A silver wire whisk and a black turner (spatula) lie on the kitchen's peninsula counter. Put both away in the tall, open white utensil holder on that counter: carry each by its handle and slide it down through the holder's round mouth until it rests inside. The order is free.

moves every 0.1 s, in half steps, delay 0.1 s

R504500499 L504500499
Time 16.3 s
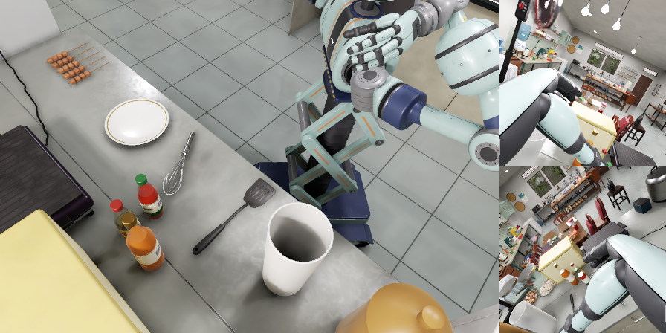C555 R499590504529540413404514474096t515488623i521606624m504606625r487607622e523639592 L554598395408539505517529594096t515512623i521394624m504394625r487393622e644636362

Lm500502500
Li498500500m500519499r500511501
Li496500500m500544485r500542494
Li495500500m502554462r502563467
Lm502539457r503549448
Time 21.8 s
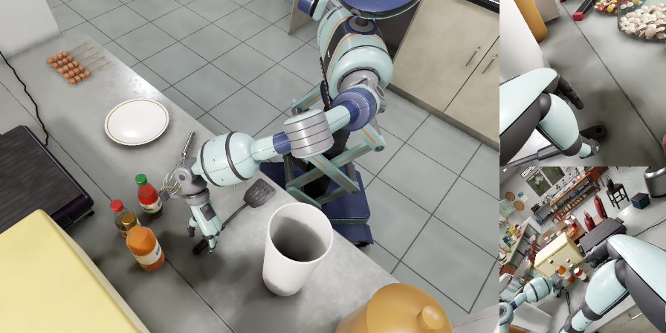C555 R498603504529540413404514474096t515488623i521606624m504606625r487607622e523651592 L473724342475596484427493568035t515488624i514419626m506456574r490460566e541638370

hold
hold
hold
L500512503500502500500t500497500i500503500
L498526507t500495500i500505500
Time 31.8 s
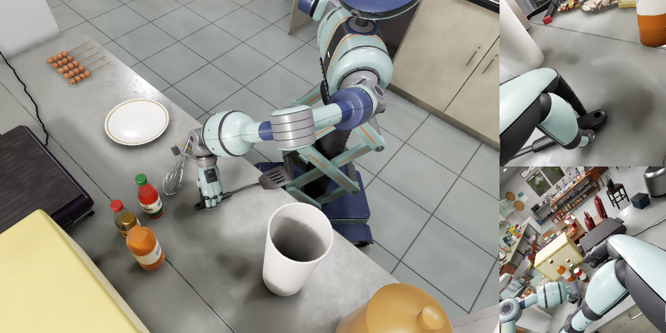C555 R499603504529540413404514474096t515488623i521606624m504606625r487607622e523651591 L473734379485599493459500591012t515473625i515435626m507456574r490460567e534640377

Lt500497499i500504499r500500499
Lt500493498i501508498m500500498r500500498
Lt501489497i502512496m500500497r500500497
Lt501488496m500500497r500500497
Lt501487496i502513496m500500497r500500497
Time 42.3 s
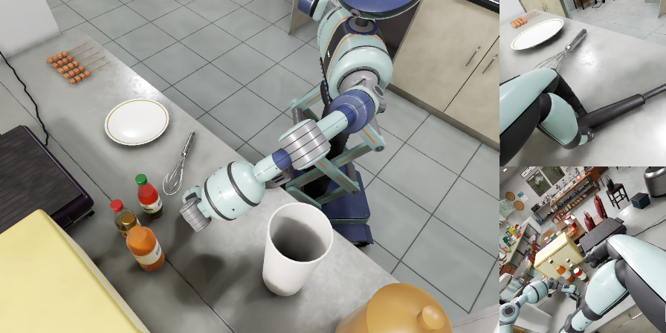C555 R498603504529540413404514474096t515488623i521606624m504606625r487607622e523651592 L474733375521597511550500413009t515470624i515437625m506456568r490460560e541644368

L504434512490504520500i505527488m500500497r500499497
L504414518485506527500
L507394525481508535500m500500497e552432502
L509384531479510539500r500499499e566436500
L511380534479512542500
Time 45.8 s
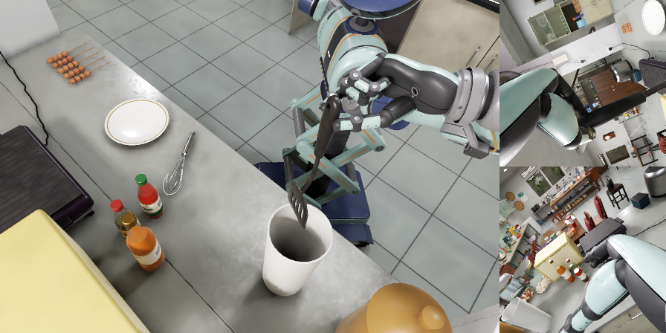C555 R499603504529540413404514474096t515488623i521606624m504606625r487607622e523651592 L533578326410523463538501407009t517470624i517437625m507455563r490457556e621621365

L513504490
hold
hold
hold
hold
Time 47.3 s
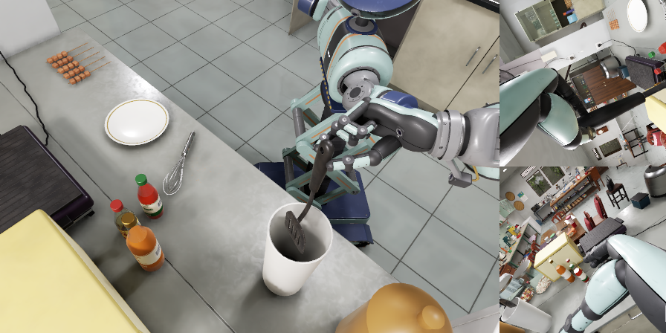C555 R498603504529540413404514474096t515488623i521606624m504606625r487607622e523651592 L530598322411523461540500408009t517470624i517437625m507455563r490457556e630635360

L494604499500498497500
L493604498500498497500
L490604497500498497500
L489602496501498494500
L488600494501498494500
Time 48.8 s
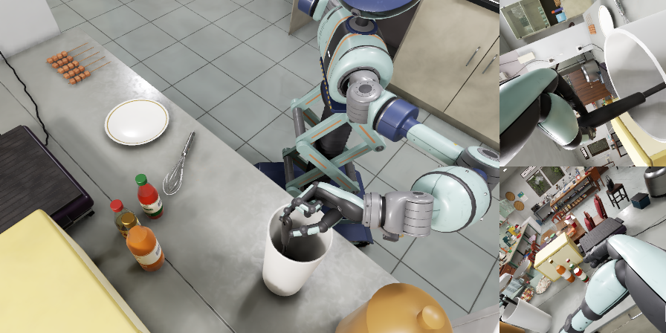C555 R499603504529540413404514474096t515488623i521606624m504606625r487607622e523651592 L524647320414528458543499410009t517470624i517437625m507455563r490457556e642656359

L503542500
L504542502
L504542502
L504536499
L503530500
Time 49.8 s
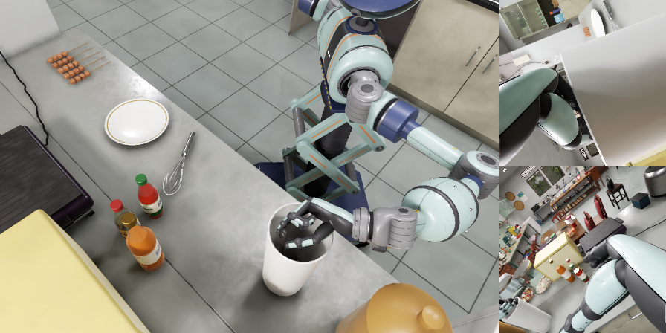C555 R499603504529540413404514474096t515488623i521606624m504606625r487607622e523651592 L524660320414528458543499410009t517470624i517437625m507455563r490457556e644662359

Lt499500500i500501500
Lt500501500i500499500
hold
Lt500500499i501500500
Li500499500
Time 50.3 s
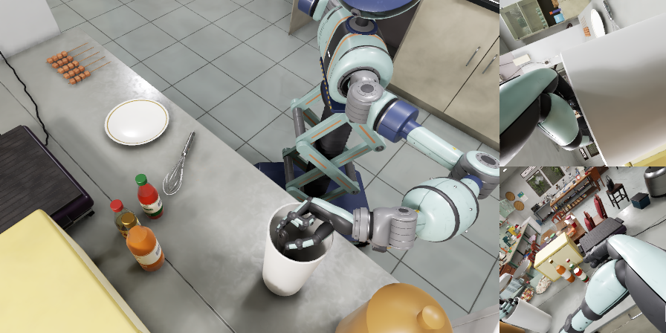C555 R499603504529540413404514474096t515488623i521606624m504606625r487607622e523651592 L524660320414528458543499410013t517473624i517435626m507455563r490457556e644661359

Lt500503500i500497500
Li500497499
Lm500500501r500501501
Li500499500
Lr500500501
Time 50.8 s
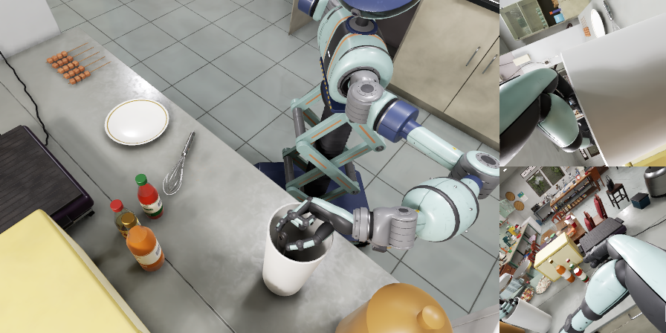C555 R499603504529540413404514474096t515488623i521606624m504606625r487607622e523651592 L524660320414528458543499410017t517475624i517431625m507455564r490457556e644661359

Lt499500500i499500500m500501505r500501504
Li499500500m500501505r500501505
L508488501t499504500i499495500m500500506r500501505
L515472506t499508500i499492500m500500505r500501505
L527452512t499511500i499489500m500500504r500501504
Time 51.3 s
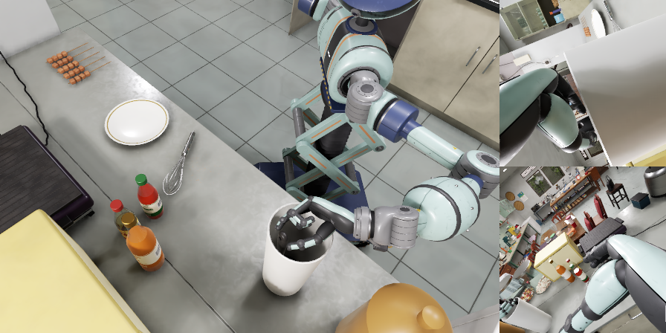C555 R498603504529540413404514474096t515488623i521606624m504606625r487607622e523651592 L525658321414528458543499410023t516479624i516427625m507456571r490459563e645660360

L539432518m500500503r500501503
L553422522
L562420528e514472517
L559432527e514478517
L546450520e505482509
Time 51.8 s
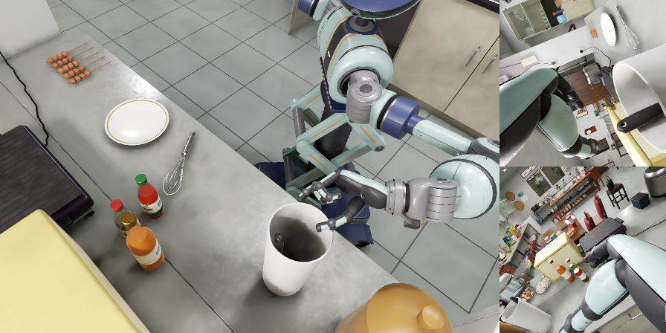C555 R499603504529540413404514474096t515488623i521606624m504606625r487607622e523651592 L538639327414528458544498410035t515487624i515419625m507456574r490460566e652655367

L527470512
L512486503
L504496499
hold
hold
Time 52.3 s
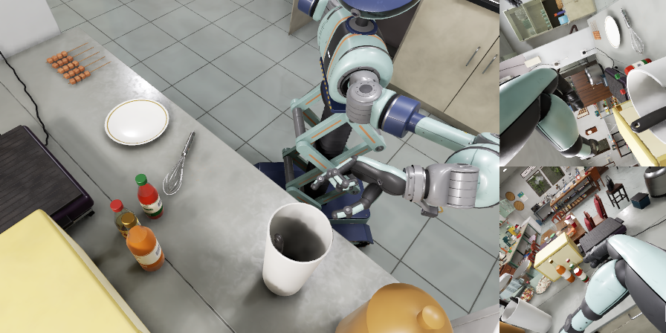C555 R498603504529540413404514474096t515488623i521606624m504606625r487607622e523651592 L541635328414528458543499410035t515487624i515419625m507456574r490460566e653654368

R506496501 L503496500
R504486499e492496493 L503486500e484476489
R503472500e492482493 L503474500e484462489
R503460500e492468493 L504462499e484450489
R506452501e493462491 L504452499e483444488
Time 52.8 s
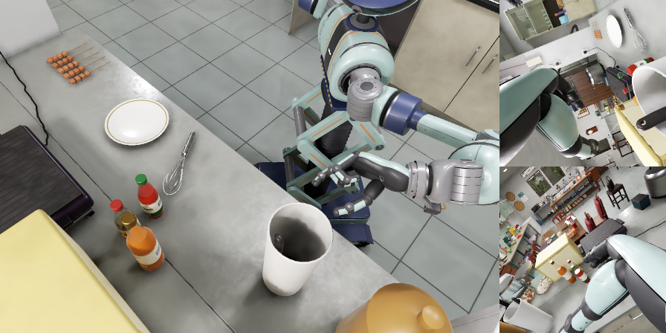C555 R498598504529540413404514474096t515488623i521606624m504606625r487607622e523646591 L541630329414528458543499410035t515487624i515419625m507456574r490460566e653649369

R506444501e493456488 L504444499e480440488
R504452499e493462491 L503454500e482446486
R503456498e492464493 L503456500e483448488
R503456500e492466493 L503456500e483446488
R504456502e492466493 L503456500e483446488
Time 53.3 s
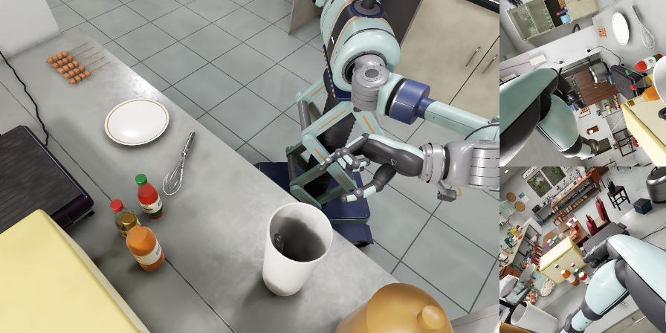C555 R499585504529540413404514474096t515488623i521606624m504606625r487607622e523634591 L541617328414528458543499410035t515487624i515419625m507456574r490460566e653637369

R503458500e492466493 L503458500e483446488
R504456499e492466493 L503458500e483446488
R504456499e492466493 L504458499e483446488
R504458499e492466493 L504456499e483446488
R504456499e492466493 L503456500e482446486
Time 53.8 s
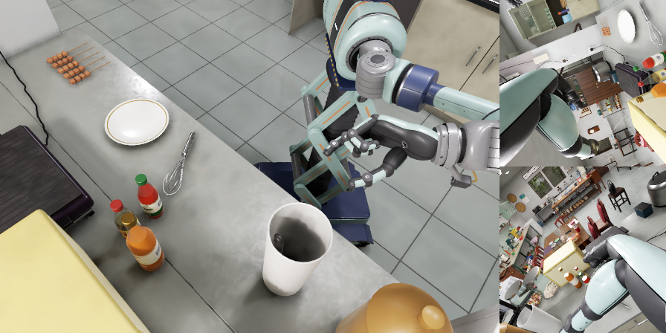C555 R499573504529540413404514474096t515488623i521606624m504606625r487607622e523622591 L541606329414528458543499410035t515487624i515419625m507456574r490460566e653625369

R504458502e492466493 L503458500e482446486
R504462502e494470495 L503462500e483448488
R504472499e493478498 L504472499e486456488
R504486499 L504486499
hold
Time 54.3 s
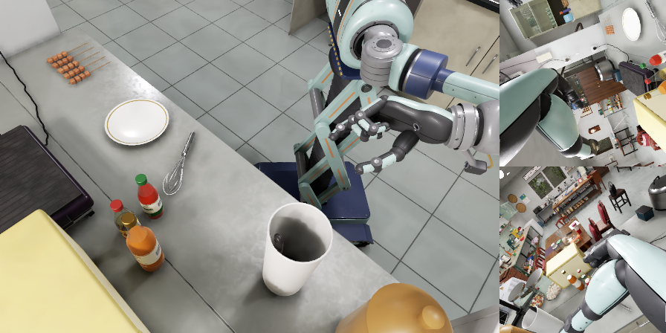C555 R499565504529540413404513474096t515488623i521606624m504606625r487607622e524613592 L541597329414528458543499410035t515487624i515419625m507456574r490460566e654616369

hold
hold
hold
L487508503502498509500
L466520506505498516500
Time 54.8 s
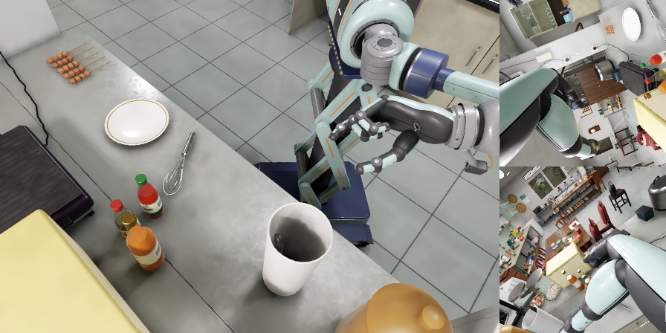C555 R499566504529540413404514474096t515488623i521606624m504606625r487607622e524614592 L540598329413526458544500410035t515487624i515419625m507456574r490460566e654618368

L443534511508498527500
L424544516511496534500
L406552522514494535500
L397554527517492532500
L393554532518492524500
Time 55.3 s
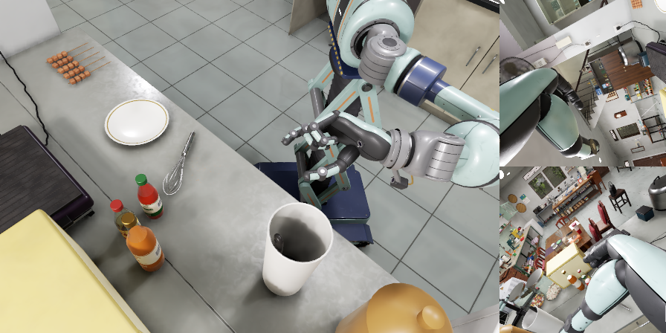C555 R499565504529540413404514474096t515488623i521606624m504606625r487607622e524614592 L518610333411507456545523414035t515487624i515419625m507456574r490460566e647635360

L393554535518492516500
L394554539517490512500
L398556544516490508500
L400556547515490503500
L402556553513490500500
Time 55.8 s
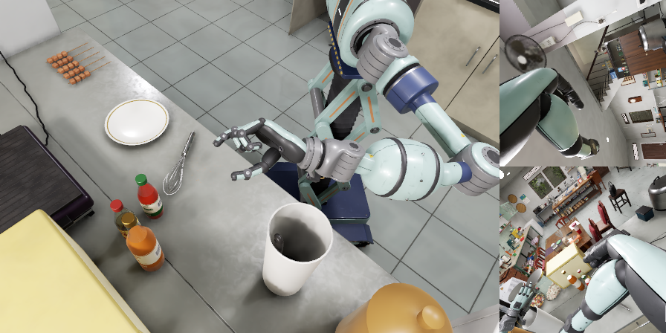C555 R499565504529540413404514474096t515488623i521606624m504606625r487607622e524614592 L489625344414505449548541423035t515487624i515419625m507456574r490460566e626645350

L407556560513492497500
L411556564512492496500e373478470
L416556568511490494500e368442474
L422556573511490494500e360424482
L429562581512492493500e349426495
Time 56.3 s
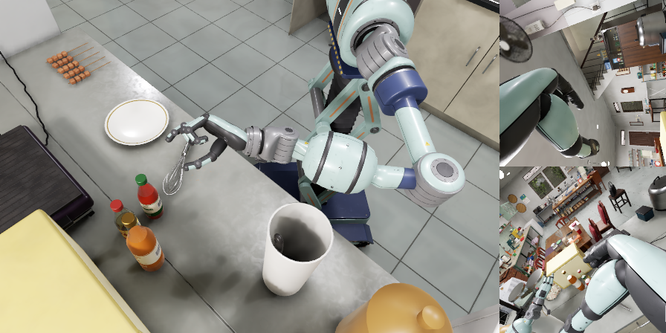C555 R499565504529540413404514474096t515488623i521606624m504606625r487607622e524614592 L464642361419515443556546432035t515487624i515419625m507456574r490460566e598640343

L434562584511492491500e344438508
L442564588510490490500e340458523
L448568593510490490500e340472538
L458568599510490487500e347478551
L463566599510490487500
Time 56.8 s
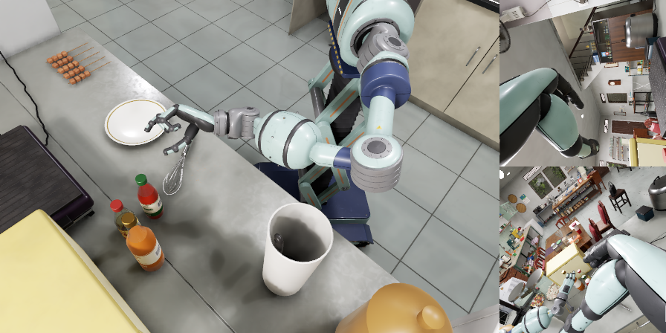C555 R499565504529540413404513474096t515488623i521606624m504606625r487607622e524613592 L449660385426527439566547441035t515487624i515419625m507456574r490460566e564630349

L473568599509488485500
L480562604508488484500
L490568604508488481500e381512585
L498568605510486480500e390518593
L507566606508486478500e399524601
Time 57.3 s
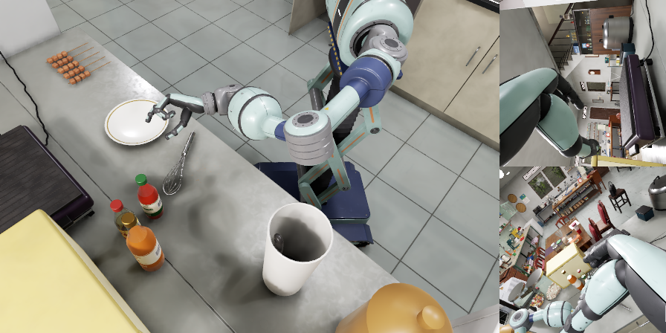C555 R499565504529540413404513474096t515488623i521606624m504606625r487607622e524613592 L443679412439543434579540454035t515487624i515419625m507456574r490460566e535632367

L517574603506484475500e411532604
L522574597505484471500
L528578592504482469500
L534588583503482468500
L536592573501482469500e461556596
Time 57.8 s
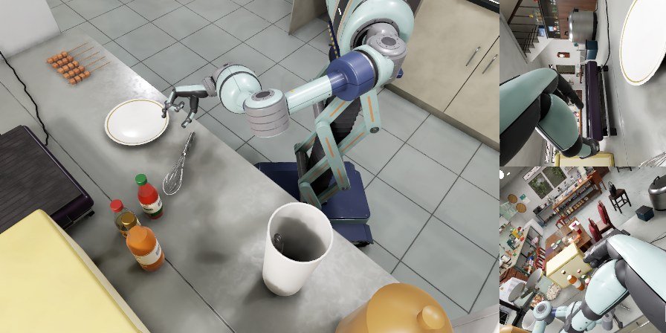C555 R499565504529540413404514474096t515488623i521606624m504606625r487607622e524614592 L450702437464559428593519469035t515487624i515419625m507456574r490460566e517642392

L535594559498486471500e472554588
L532590544496488475500
L521572524498492484500
L513552510498496491500
L507526502
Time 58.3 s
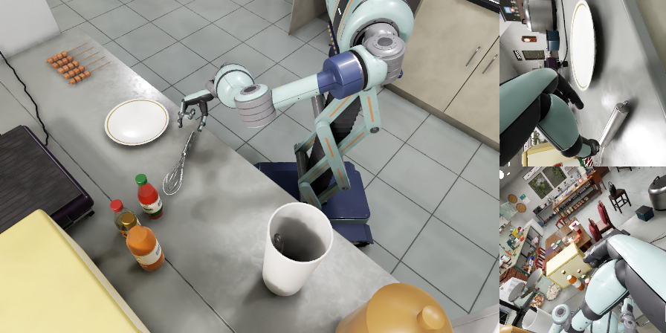C555 R498565504529540413404514474096t515488623i521606624m504606625r487607622e524614592 L457723447483563424598500478035t515487624i515419625m507456574r490460566e514654407

hold
L503498500
hold
hold
hold
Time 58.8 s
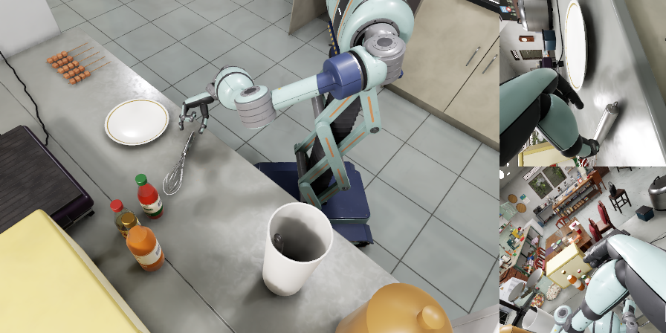C555 R499565504529540413404514474096t515488623i521606624m504606625r487607622e524614592 L457724447483563424598500478035t515487624i515419625m507456574r490460566e514655407

L502496499
hold
hold
hold
L502514503t500496500i500504500
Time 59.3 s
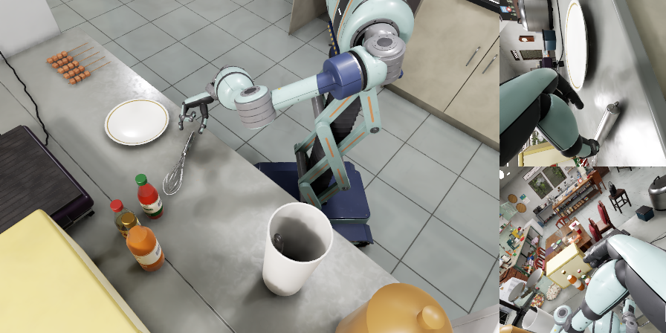C555 R499565504529540413404514474096t515488623i521606624m504606625r487607622e524614592 L457724447483563424598500478035t515487624i515419625m507456574r490460566e514655407

L502532506t500495500
L502544506498498501500t501482498i502517498m500500498r500500498
L504544505t500499500i500502500m499500500r500500501e502528532
L504536502t500494499i500506499r500500501
L503526500t499506501i499494501m500500501
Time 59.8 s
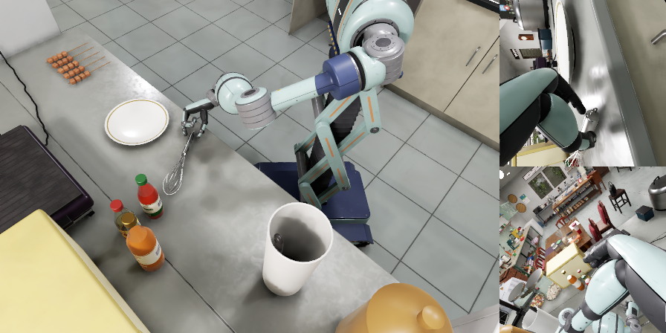C555 R498565504529540413404514474096t515488623i521606624m504606625r487607622e524614592 L457734448484562423598500479021t515478624i516428625m506456574r490460566e514661412

L503514500
L504506499t500505501i500494501
R502498499 Lt501504501i500494501
hold
L502502499t502498500i501500500
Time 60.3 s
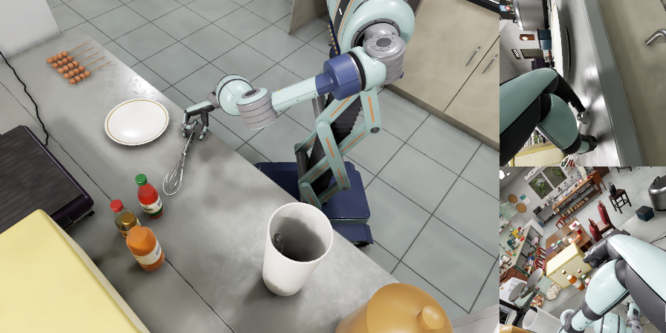C555 R499565504529540413404513474096t515488623i521606624m504606625r487607622e524614592 L457736449483562423598501479025t513482624i514427625m506456574r490460566e515662412

L503496498502500499500t502494500i501505500
L503490498
L504490499t501494500i500505500
L503492500t500495500i500505500
Lt500496500i500505500
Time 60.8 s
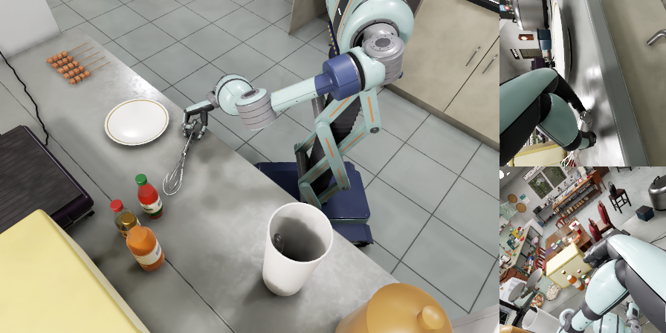C555 R498565504529540413404514474096t515488623i521606624m504606625r487607622e524614592 L457735448483563424598500479015t515475625i515432625m506456574r490460566e515661412

Lt500496500i500505500
Lt500495500i500505500
Lt500495500i500505500
Lt500499500i500502500
Lt501489496i502512496m500500499r500500499
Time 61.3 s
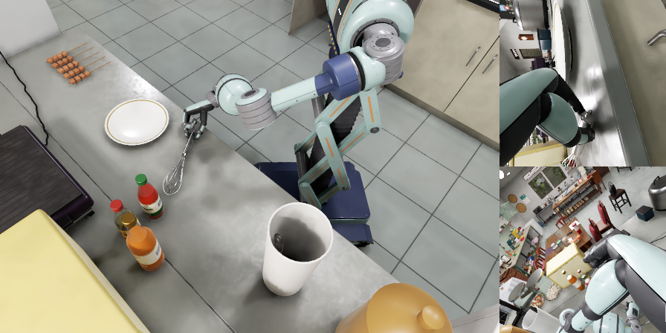C555 R498565504529540413404514474096t515488623i521606624m504606625r487607622e524614592 L457734448483563424598500479009t515471625i515437626m506456574r490460566e515661412

Lt502477492i504523491m500500497r500500497
Lt504469487i506529486
Lm500500497r500500497
Li506529486m500500497r500500497
L504494499m500500497r500500497
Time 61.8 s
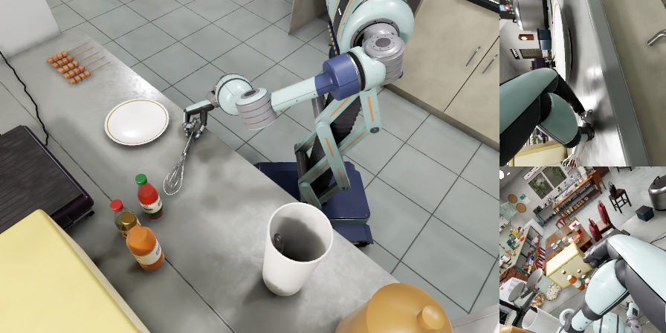C555 R499565504529540413404514474096t515488623i521606624m504606625r487607622e524614592 L457734448483563424598500479006t515469624i515440625m506456570r490460562e515661412

L503476498509500498500m500500497r500500497
L502454496519500495500
L500426490531500494500m500500497r500499497e503454445
L501406484538500491500e511444426
L499394476544500491500m500500497r500499498e522444414
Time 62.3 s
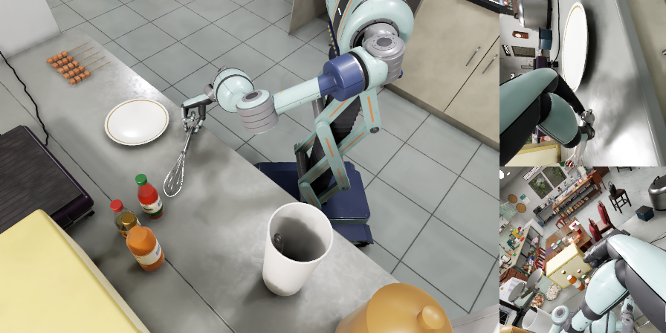C555 R498565504529540413404514474096t515488623i521606624m504606625r487607622e524614592 L456721447486578438598500479006t516469624i515440625m507456566r490459557e516652398

L497392467547500489500e532446411
L494392456547500489500m500499498r500499499
L492396451550500489500
L491406443549500488500
L489412437549498488500
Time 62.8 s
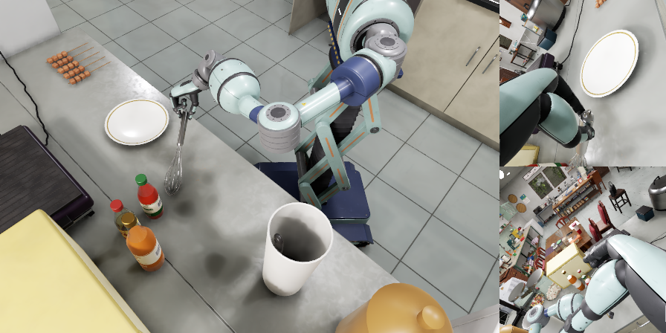C555 R499565504529540413404514474096t515488623i521606624m504606625r487607622e524614592 L454694437495597478598500478007t516469624i515440625m507455563r490458556e530639373

L488420433547498489500
L486424427548500490500
L487430421548500490500
L487434419547500489500e527498479
L490422419547498489500e513494490
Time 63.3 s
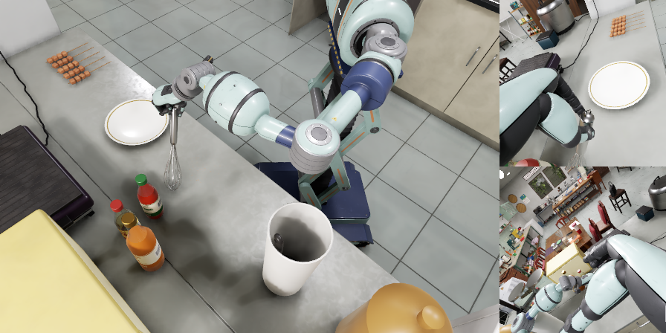C555 R499565504529540413404514474096t515488623i521606624m504606625r487607622e524614592 L450675419505597522598500479007t516469624i515440625m507455563r490458556e545636359

L496408420546496487500e503492498
L516406419545492486500
L540412421539488485500
L562414426530478487500
L578416434521470491500
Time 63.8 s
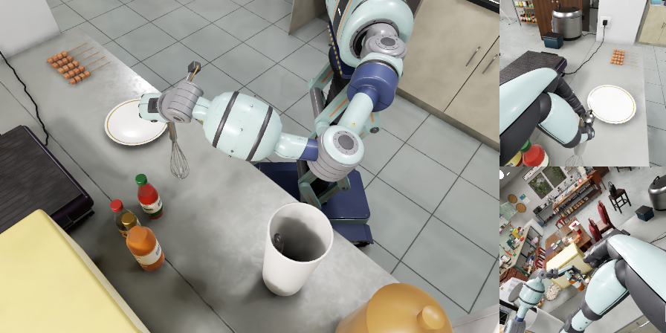C555 R498565504529540413404514474096t515488623i521606624m504606625r487607622e524614592 L456651399510582556599495488007t515469624i515440625m507455563r490458556e557633352

L586416438515464496500
L587416440510460500500
L582418439506458505500
L579418436506456508500
L580420433506454511500
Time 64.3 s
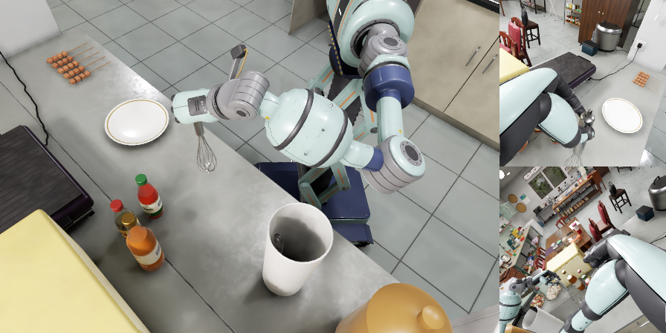C555 R499565504529540413404514474096t515488623i521606624m504606625r487607622e524614592 L477629382486576564597497525007t515469624i515439625m507455563r490458556e584630344

L580422430505454514500
L583424431505456514500
L584426429505456514500
L587430430505454514500
L587436430507454512500e537512502
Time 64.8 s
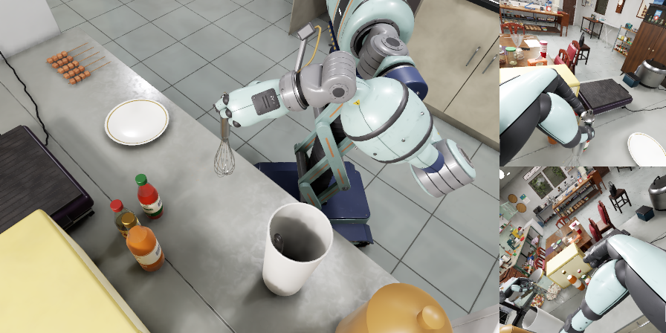C555 R499565504529540413404514474096t515488623i521606624m504606625r487607622e524614592 L497609363451568554577506563007t515469624i515440625m507455563r490458556e607632344

L590440430507454512500e528514504
L593442430507456509500
L596448431506456508500
L597452429506456508500
L600458430506456505500
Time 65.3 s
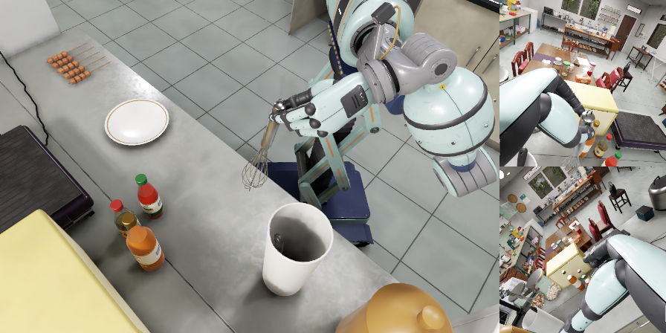C555 R499565504529540413404514474096t515488623i521606624m504606625r487607622e524614592 L521595343426560532544506589007t515469624i515439625m507455563r490458556e619636347

L601464431507456502500e500494500
L596470435507458499500
L586476441506462498500
L566484454504470495500
L545490470502480496500
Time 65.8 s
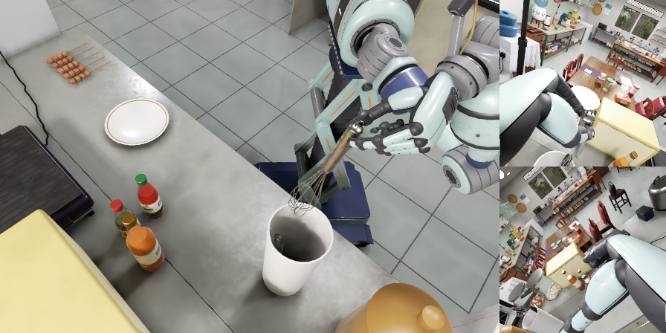C555 R499565504529540413404514474096t515488623i521606624m504606625r487607622e524614592 L544588326419559508510500599007t515469624i515439625m507455563r490458556e623635348

L523494484500490497500
hold
hold
hold
hold
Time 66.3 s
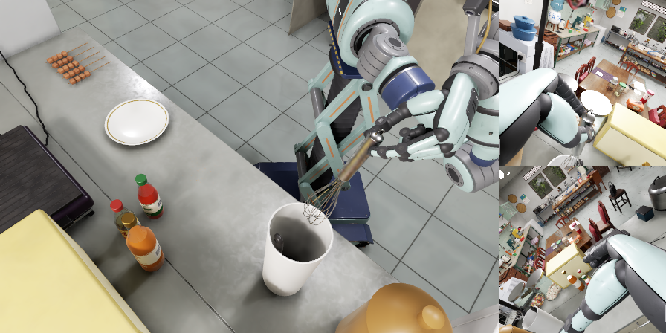C555 R498565504529540413404514474096t515488623i521606624m504606625r487607622e524614592 L546587324420560505506500600007t515469624i515439625m507455563r490458556e624635348

hold
L499516498500500497500
L492536499499498493500
L484560499500492490500
L480578500501486489500
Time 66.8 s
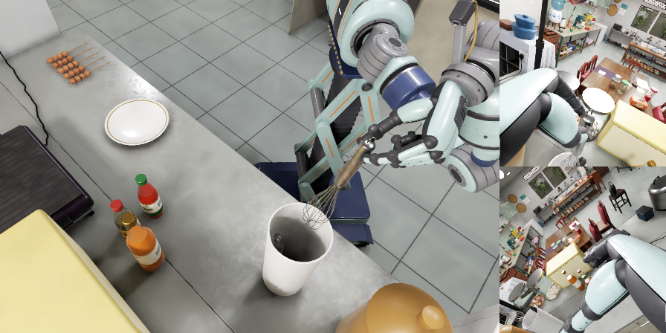C555 R499565504529540413404514474096t515488623i521606624m504606625r487607622e524614592 L544595324423563502503500600007t515469624i515440625m507455563r490458556e628636350

L477590500502484486500e512504506
L477594500502482486500e501500502
L476596501502482486500e496496498
L476596501503482485500
L474596500502482483500
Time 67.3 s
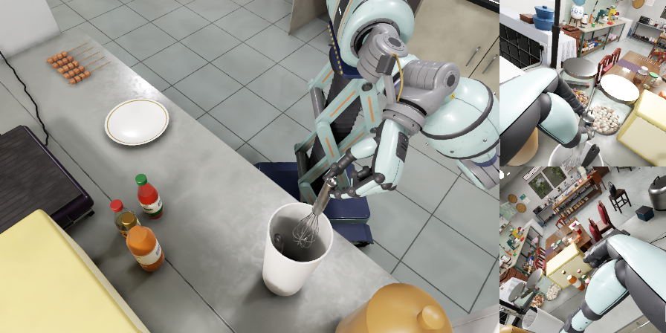C555 R499565504529540413404514474096t515488623i521606624m504606625r487607622e524614592 L537621323432573492487498599007t515469624i515440625m507455563r490458556e634638353

L473594498502482483500
L474594495503484485500
L472594494503484485500
L472594494502484483500t502470488i506530486r500499500
L474592492502486483500e428488470
